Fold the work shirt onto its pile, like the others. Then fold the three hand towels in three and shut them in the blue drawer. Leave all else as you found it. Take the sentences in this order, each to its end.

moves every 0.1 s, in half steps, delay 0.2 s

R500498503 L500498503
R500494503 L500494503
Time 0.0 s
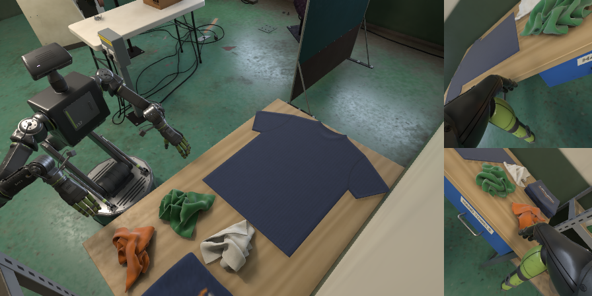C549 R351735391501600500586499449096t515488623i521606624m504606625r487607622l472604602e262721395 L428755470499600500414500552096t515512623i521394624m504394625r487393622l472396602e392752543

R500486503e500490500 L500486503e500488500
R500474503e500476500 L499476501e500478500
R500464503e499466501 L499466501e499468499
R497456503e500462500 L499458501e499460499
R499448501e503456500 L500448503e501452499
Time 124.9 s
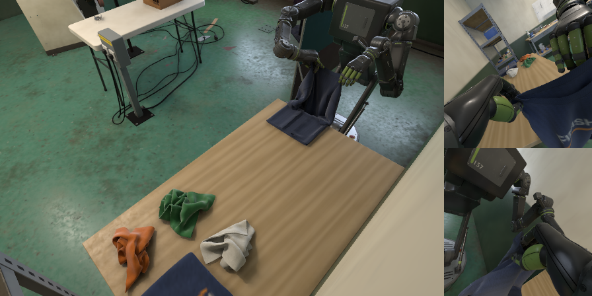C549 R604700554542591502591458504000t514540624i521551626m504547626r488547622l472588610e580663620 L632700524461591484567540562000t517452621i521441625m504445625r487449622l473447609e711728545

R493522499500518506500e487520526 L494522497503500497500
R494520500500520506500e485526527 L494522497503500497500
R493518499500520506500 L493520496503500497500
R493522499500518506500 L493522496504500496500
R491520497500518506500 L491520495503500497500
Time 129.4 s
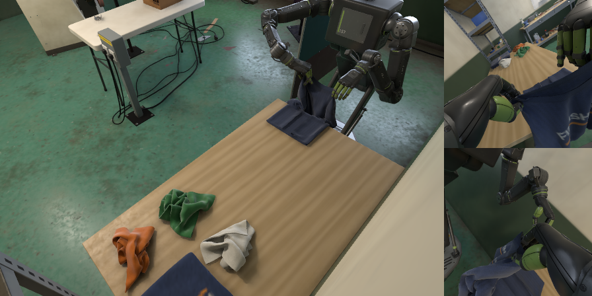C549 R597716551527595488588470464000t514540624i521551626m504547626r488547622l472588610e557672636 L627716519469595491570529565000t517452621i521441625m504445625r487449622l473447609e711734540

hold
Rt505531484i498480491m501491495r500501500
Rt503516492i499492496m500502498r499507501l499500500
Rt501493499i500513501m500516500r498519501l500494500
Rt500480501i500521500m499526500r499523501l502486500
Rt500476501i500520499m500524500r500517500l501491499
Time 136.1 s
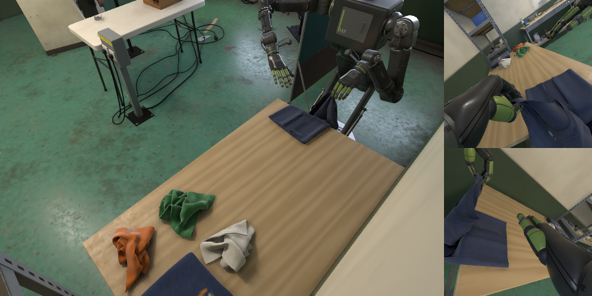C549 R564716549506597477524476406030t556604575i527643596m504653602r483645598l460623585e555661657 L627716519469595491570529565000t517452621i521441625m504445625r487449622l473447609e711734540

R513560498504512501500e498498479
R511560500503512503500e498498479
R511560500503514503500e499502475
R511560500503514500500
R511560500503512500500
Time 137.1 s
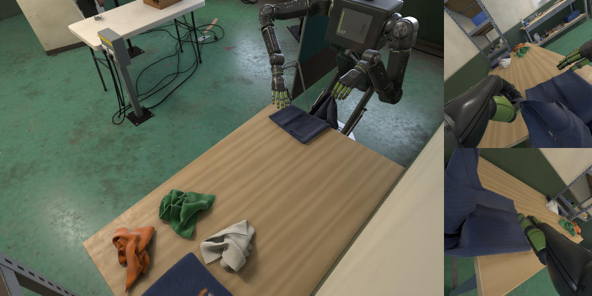C549 R569749549501598483502483402029t556604575i527643596m504653602r483645598l460623585e556672649 L627716519469595491570529565000t517452621i521441625m504445625r487449622l473447609e710735539

R507552501499506501500
R504542501
R504530501500504500500
R503514500
hold
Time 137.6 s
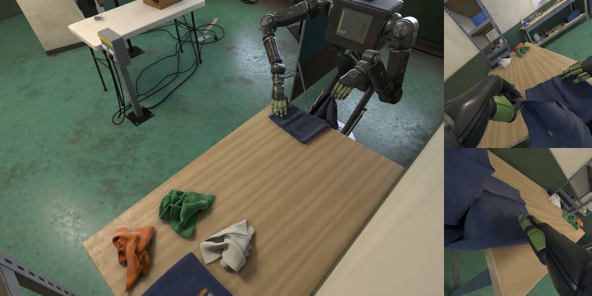C549 R570763549500598482498482402029t556604575i527643596m504653602r483645598l460623585e559685649 L627716519469595491570529565000t517452621i521441625m504445625r487449622l473447609e710735539

hold
R501498501
hold
R501502501
R501504501
R501506501
R501504501
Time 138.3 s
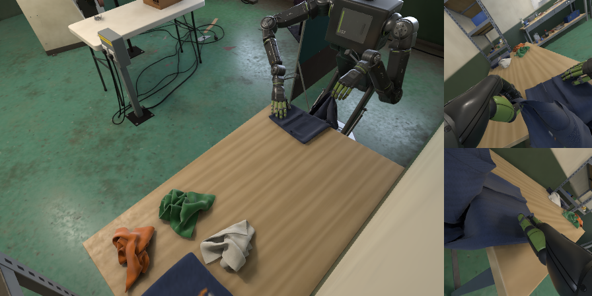C549 R570765549500598483497483402029t556604575i527643596m504653602r483645598l460623585e559688649 L627716519469595491570529565000t517452621i521441625m504445625r487449622l473447609e710735539

R501504501
R503506500
R503508500
R501508501
R501506501
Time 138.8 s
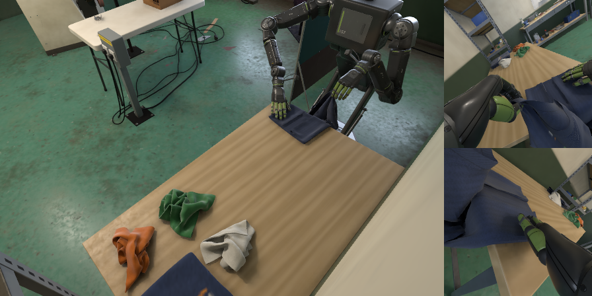C549 R570766549500598482497482402030t556604575i527643596m504654601r483645598l460623585e560689649 L627716519469595491570529565000t517452621i521441625m504445625r487449622l473447609e710735539

R501506501m500498503r500499500
Ri500500501r499499500
Rm500497504r499499499
Rm500496504
Ri500499501m500496505r500499500
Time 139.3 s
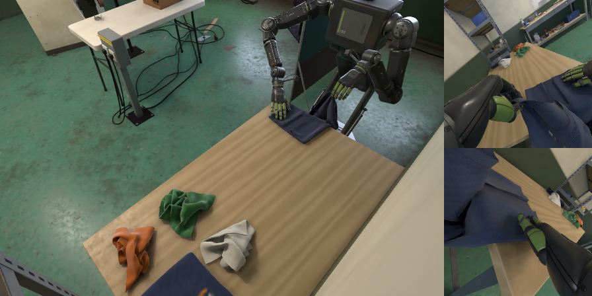C549 R570767549500598481497481402031t556604575i527644596m504656600r482645596l460623585e560690649 L627716519469595491570529565000t517452621i521441625m504445625r487449622l473447609e710735539

Rm500495505r500499502
R503506503r500498503
Ri500499501m500495505
Rm500495506r500500501
R502506504m500494506
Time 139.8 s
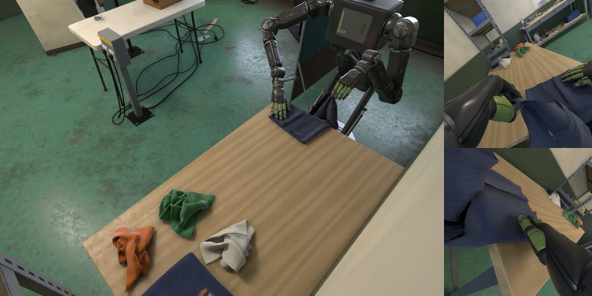C549 R570767549500598481497481402031t556604575i527644596m504655600r482644597l460623585e560691649 L627716519469595491570529565000t517452621i521441625m504445625r487449622l473447609e710735539

Ri500499501m500494507
R502508504
Rr501499501
Rm500493507
L503504503499500501500
Rm500493508 L507514507495500506500
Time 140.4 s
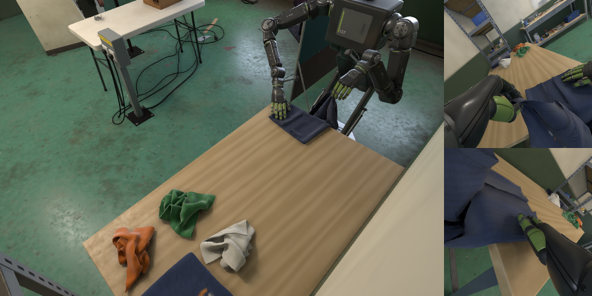C549 R570767548499598480497480402030t556604575i527644597m504655600r482645597l460623585e561691649 L627716519469595491570529565000t517452621i521441625m504445625r487449622l473447609e710735539

Ri499499501 L512524511490500510500
R503508506r500499501 L515536514488500513500
Rm500493508 L516544515488500516500
Rm500492508 L517548516486500517500
R502510504 L516550515484500517500
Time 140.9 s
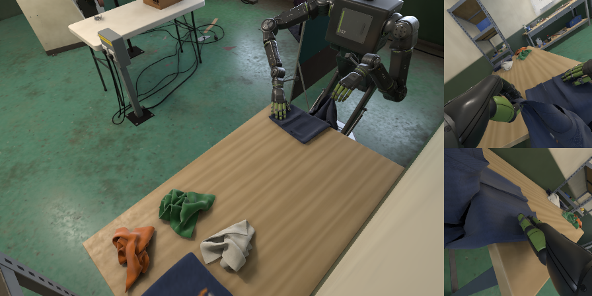C549 R570767548499598480497480402030t556604575i527643597m504654601r483645597l460623585e561691649 L629721521463592485568538563000t517452621i521441625m504445625r487449622l473447609e721736547

Ri500499501m500492508 L515552514482500519500
L510552512485500516500
L507552510488500513500
Rm500492509 L507552507489500512500
L506554505492500512500
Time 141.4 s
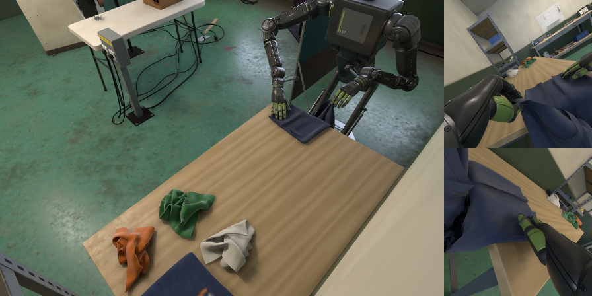C549 R570767548499598480497480402030t556604575i527643597m504654601r482645597l460623585e561691649 L632735524450582473561556556000t517452621i521441625m504445625r487449622l473447609e742734566

L506554505493500510500
L504554504492500509500
Rm500491509 L504552504492500509500
L504550501492500509500
L503542500493500507500
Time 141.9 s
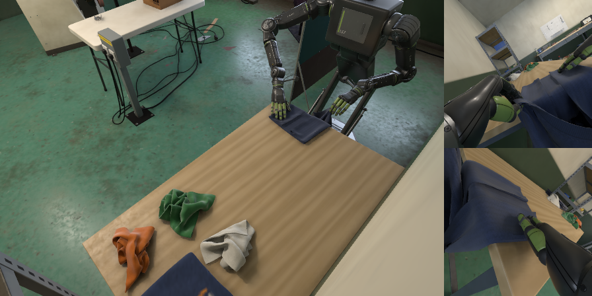C549 R570767548499598479497479402030t556604575i527643597m504654601r482645597l460623585e561691649 L634749525442574467555566551000t517452620i521441625m504445625r487449622l473447609e745732583

Rr500500501 L501532501495500506500
L501518501
Ri500500501 L500508500
Rr500500499
Rr500501498
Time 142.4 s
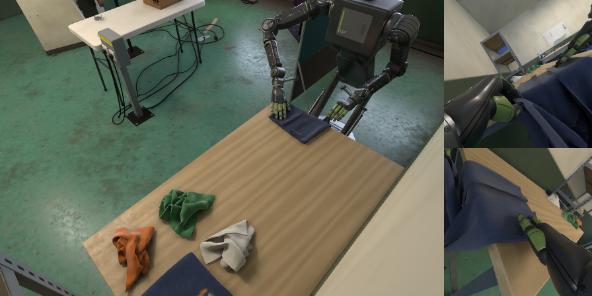C549 R570767548499598479497479402030t556604575i527643597m504654601r482645597l460623585e561691649 L634759526438569463551572547000t517452620i521441625m504445625r487449622l473447609e739731595

Rm501490510
Ri500499500r500501498
L501498499
Ri500500499m500491509 L500498497
R503512506508500500500i500499500r500502496 L500498497
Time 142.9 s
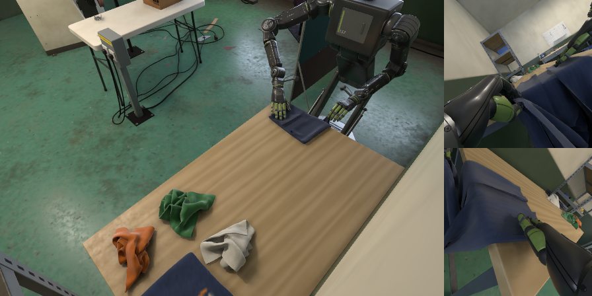C549 R570767548499598479497479402029t556604575i527643598m505653602r483644599l460623585e561691649 L634760526438569463551572548000t517452620i521441625m504445625r487449622l473447609e739731595

Ri500500499r499503495
Ri500500498r499503495
Ri500500498r499503494
Ri500500497r500503494
Ri501501495r500504492
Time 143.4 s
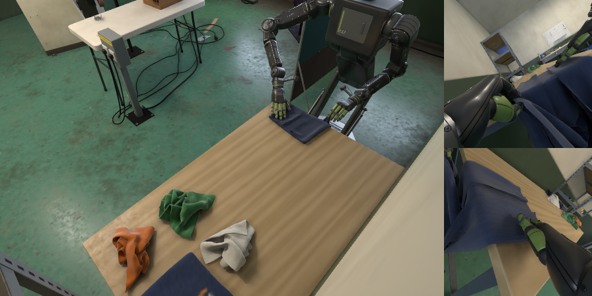C549 R570767548499598479498479402029t556604575i526642599m504653602r482644599l460623585e561691649 L634759525438569463551572548000t517452620i521441625m504445625r487449622l473447609e739732595

Ri501504492r500502497
Ri501503494r500498503 Lt501484492i499514495m501506497r500497500l499497501
Ri500501500r500498504 Lt499504500i500501498m500494499r500488501l498489501
Ri500498504r500497504 Lt498525504i500487500m500486500r500478501l499478501
Lt498531504i500483500m500481500r500477500l500482500
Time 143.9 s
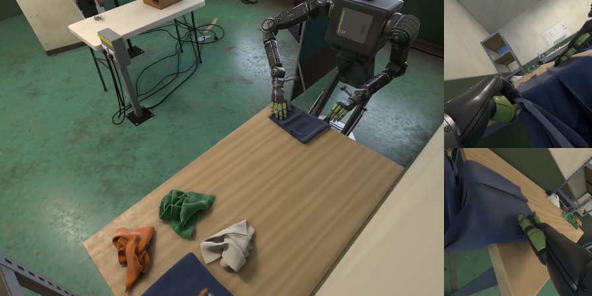C549 R570767548499598480498480402031t556604575i527645592m504654601r482648593l460623585e561691649 L634759526438569463551572548000t517452621i521441625m504445626r487449622l473447609e739732595

Ri499498504 Lt498530503i500483501m500484500r500485499
Lt499514500i500492500m500490500l501492499
Ri500500501 Lt500504500i500498500
Rm501490510
R502510504
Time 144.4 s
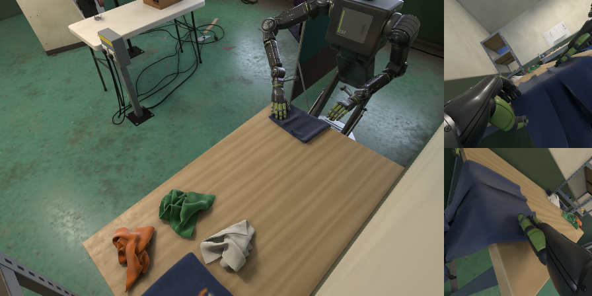C549 R570767548499598480498480402030t556604575i527644596m504654601r482645597l460623585e561691649 L634759526438569463551572547046t515484624i521423625m504424625r487423622l472425610e739732595

hold
Ri500499501
hold
Rm501490511
hold
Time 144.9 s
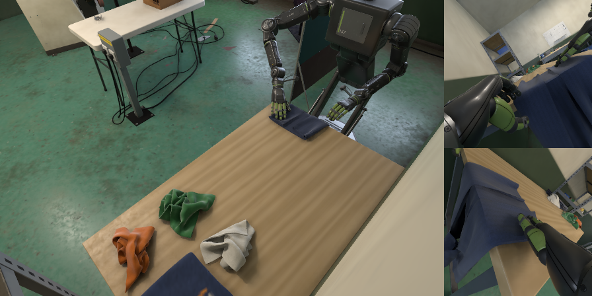C549 R570767548499598480498480402030t556604575i527644596m505654601r482645597l460623585e561691649 L634759526438569463551572548046t515484624i521423625m504423625r487423622l472420610e739732595

hold
Ri499500501m500490510
hold
hold
Ri500501499
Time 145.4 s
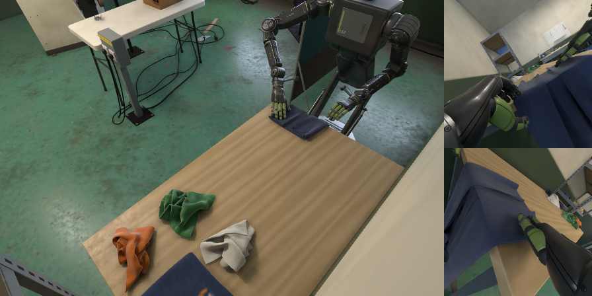C549 R570767548499598479498479402030t556604575i527644597m505654602r482645597l460623585e561691649 L634759526438569463551572548046t515484624i521423625m504423625r487423622l472420610e739732595

Ri501502498
Ri501502497
Ri500501498
Ri500501499m500490509
hold
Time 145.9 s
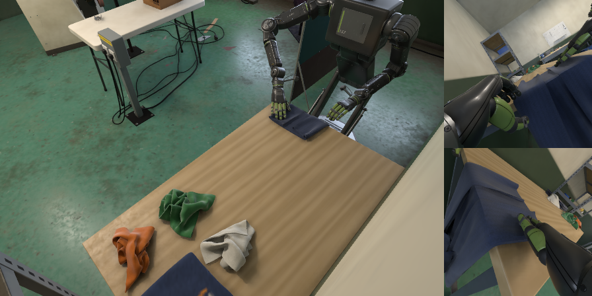C549 R570767548499598479498479402030t556604575i527644596m505653602r482645597l460623585e561691649 L634759526438569463551572548046t515484624i521423625m504423625r487423622l472420610e739732595

hold
hold
Rm500490510
hold
L503496497
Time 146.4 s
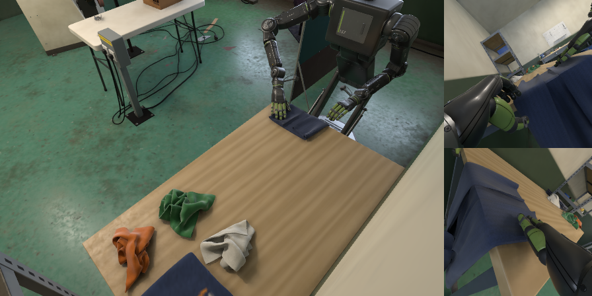C549 R570767548499598480498480402030t556604575i527645595m504653601r482645597l460623585e561691649 L634759525438569463551572548046t515484624i521423625m504423625r487423622l472420610e739732595

L511484491503500497500
Rm500490511 L521472484507500493500
L529460475511500488500
L532452469514500485500
L525452471515502484500e558470377
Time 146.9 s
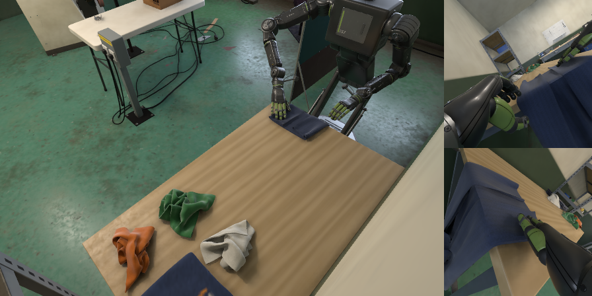C549 R570767548499598480498480402031t556604575i527645595m504654601r482645597l460623585e561691649 L636756524440571464553569549046t515484624i521423625m504423625r487423622l472420610e744731589

R502510504 L518458475514506483500e544462368
Rm500489510 L509462476508516480500e533456360
L498466476504524479500e520446354
L489470471502526480500e503436351
L482472464502526480500
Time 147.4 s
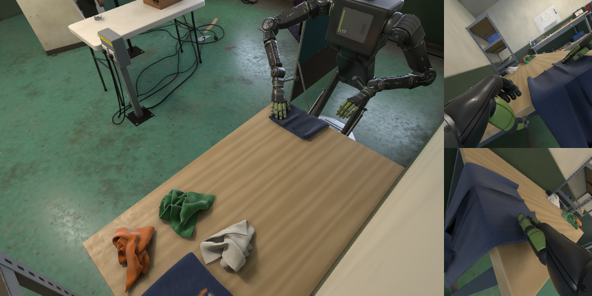C549 R570767548499598480498480402030t556604575i527645595m504653602r482645597l460623585e561691649 L643745517450583476565554553046t515484624i521423625m504423625r487423622l472420610e757723557

Rm500490510 L473476458501526479500
L468478456501524479500
L465484456501522482500
Rm500490510 L463486460502522486500
L468490467502518489500
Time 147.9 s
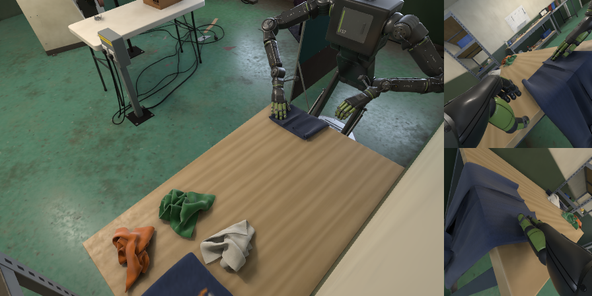C549 R570767548499598480498480402030t556604575i527645595m504653602r482645597l460623585e561691649 L637739507463592487585539535046t515484624i521423625m504423625r487423622l472420610e752705521

L475492477503512491500
L487496490
hold
hold
hold
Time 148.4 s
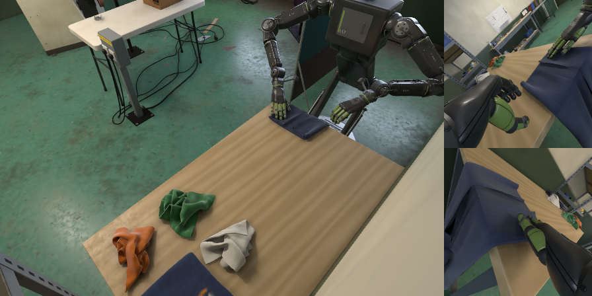C549 R570767548499598480498479402030t556604575i527645595m505653602r482645597l460623585e561691649 L630737500471596493593529523046t515484624i521423625m504423625r487423622l472420610e743698510

hold
hold
hold
L500500503
hold
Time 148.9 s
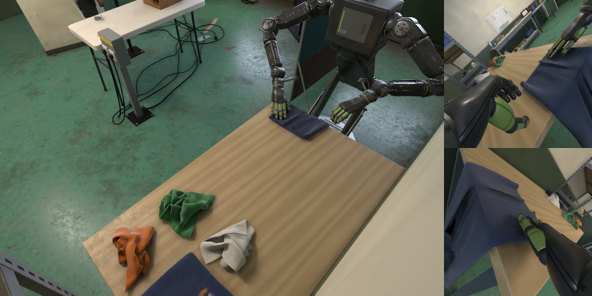C549 R570767548499598480498480402030t556604575i527645595m504653602r482645597l460623585e561691649 L630737500471595493593530523046t515484624i521423625m504423625r487423622l472420610e743698510

Rm500491511
hold
hold
Rm500492509
Rm499493508
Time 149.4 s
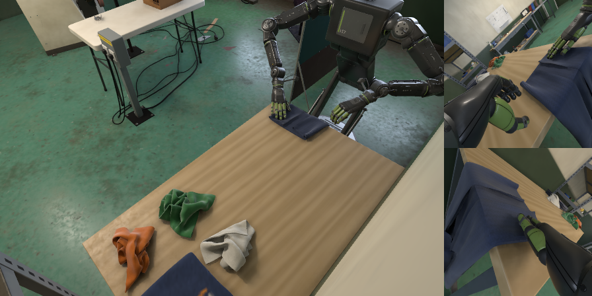C549 R570767548499598480498479402031t556604575i527645595m505654602r482645597l460623585e561691649 L630737500471595493593530523046t515484624i521423625m504423625r487423622l472420610e743699510

Lt502499500i500498500
Rm499493507 Lt524487499i501488500m500491502r500497500
Lt547466489i503458491m500472503r499483501l498494499
Lt550445472i504448482m500448494r498461496l494480494
Lt527434458i505451473m500439479r496446484l491471488
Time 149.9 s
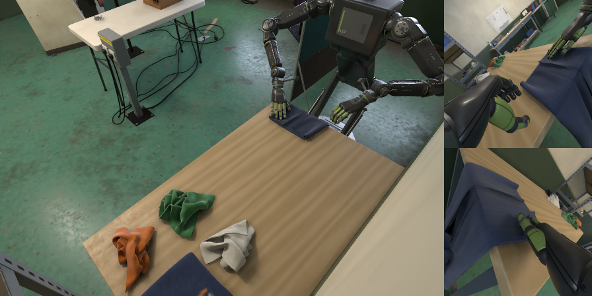C549 R570767548499598479498479402030t556604575i527645595m504653603r482645597l460623585e561691649 L630737500471595493593530523046t521481625i521420626m504421626r487423622l472420610e743699510

Rm499494505 Lt494441458i503474481m501455476r497457481l491468481
Rm499494504 Lt483464474i501488490
Rm499495503 Lt487486491i500495495m500491491r499490491l497489490
Rm500497501 Lt494497499m500496496r499492493l498493493
Rm500494504 Lr499494494
